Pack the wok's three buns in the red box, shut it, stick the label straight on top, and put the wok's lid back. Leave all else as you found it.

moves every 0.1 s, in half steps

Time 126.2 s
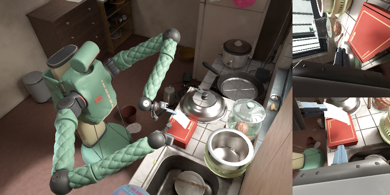C546 R516786445537571560586498450000e377761371 L528781482589545497457586526000e528707590

L501558502
L499560503
L497556505e512534471
L495546506501500502500
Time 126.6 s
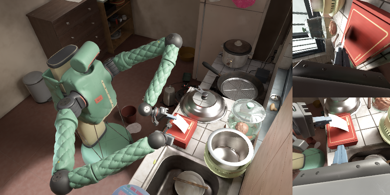C546 R516786445537571560586498450000e377761371 L529793482589545497457587526000e531713585

L494538506504500505500
L492532507504500507500
L492530507502500508500
L492530507502500508500
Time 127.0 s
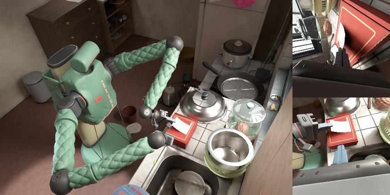C546 R516786445537571560586498450000e377761371 L527802483587549498453584528000e533718583

L494524506504500507520
L495512506
hold
L499496503
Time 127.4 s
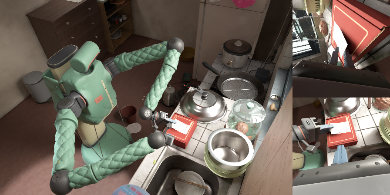C546 R516786445537571560586498450000e377761371 L526806484585552499451582529021e534720583

hold
L499496503
R501498504 L497496503
R510502512 L487496510
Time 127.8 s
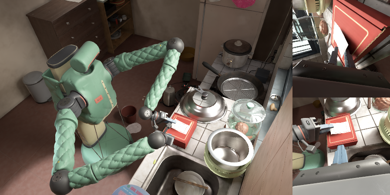C546 R516786445537571560586498450000e377761371 L526806484585552499451582529021e533720583

R522510523 L474496518
R542522539 L471484520501500502500
R556530552 L471466520e493482504
R561534556 L472442519503500503500e488468516
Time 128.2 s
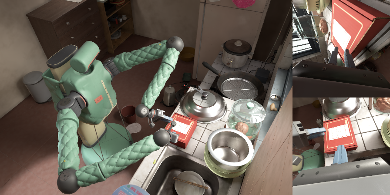C546 R525791453537571560586498450000e387762374 L521803487585553499450581530021e532717584

R559532555 L478424515504500505500e484462524
R547524544 L483432512504500505500e476450518
R530514530 L486452509501500504500e469444508
R512506513 L491474505e479466500
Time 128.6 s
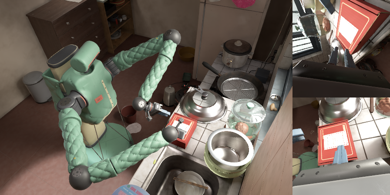C546 R535797461537571560586498450000e399763377 L517790489583555500447579532021e527705588

hold
R501496502 L501498502
hold
hold
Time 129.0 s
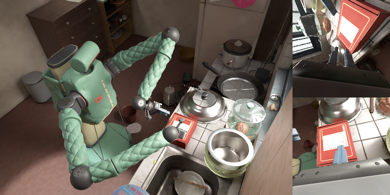C546 R535797462537571560586498450000e400764378 L517789489583556500447579532021e526703589

hold
R498502513 L509494510497498503540
R500510527 L524492518489496505540
R504520547 L542486529482492510540
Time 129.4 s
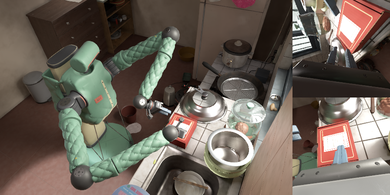C546 R535798464537571560586498449000e401764378 L519788491582557499445579528037e527704593

R504530561 L558482538475490514540
R504532566 L568480544472490517521e526540609
R503530562 L571478545470488518500e520544613
R499524544 L568478544470488518500e517548608
